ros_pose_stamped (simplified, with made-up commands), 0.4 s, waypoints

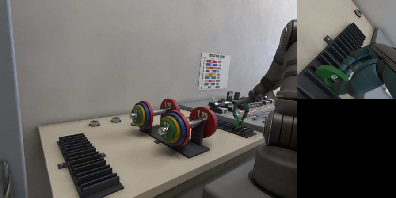R 340 -304 76, 0 0 -100, 100 1 0, 18, tips 12 24 104, 20 55 105, 5 54 105. Base. Camera -78 557 301, 80 -57 -18, -57 -82 4
pose: {position: {x: 0.3396, y: -0.3042, z: 0.0760}, orientation: {x: 0.703, y: 0.711, z: 0.000, w: 0.002}}
gripper: {position: 0.0180}
thumb: {thumb_x: 0.0124, thumb_y: 0.0239, thumb_z: 0.1045}
index: {index_x: 0.0200, index_y: 0.0546, index_z: 0.1050}
middle: {middle_x: 0.0051, middle_y: 0.0543, middle_z: 0.1053}
base: {forward: 0.0000, left: 0.0000, turn_left: 0.000}

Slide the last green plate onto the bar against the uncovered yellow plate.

pose: {position: {x: 0.3396, y: -0.3042, z: 0.0680}, orientation: {x: 0.707, y: 0.708, z: -0.004, w: 0.002}}
gripper: {position: 0.0125}
thumb: {thumb_x: 0.0124, thumb_y: 0.0284, thumb_z: 0.1045}
index: {index_x: 0.0200, index_y: 0.0516, index_z: 0.1050}
middle: {middle_x: 0.0051, middle_y: 0.0503, middle_z: 0.1053}
base: {forward: 0.0000, left: -0.0010, turn_left: 0.000}
